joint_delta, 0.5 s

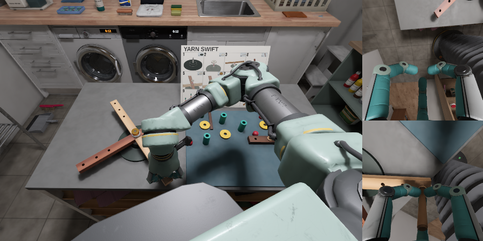R joints 76 27 -98 132 -144 106 86, 328 -76 76, 2 1 -100, -97 24 -2, 7, tips 0 -12 131, 10 6 132, -10 6 132. L joints 120 65 -105 123 -111 114 -70, 381 319 294, 0 0 -100, 3 -100 0, 22, tips 0 19 133, 17 -10 133, -16 -10 133. Torso joints 446. Base. Head -24 50. Camera 96 -29 627, 59 -26 -77, -40 -92 0

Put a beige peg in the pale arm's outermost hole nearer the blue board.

R519491429491492429318493t500508495i488493491m512493491 L500499500499500500500501t500501500i500500500m500499500 B500500500
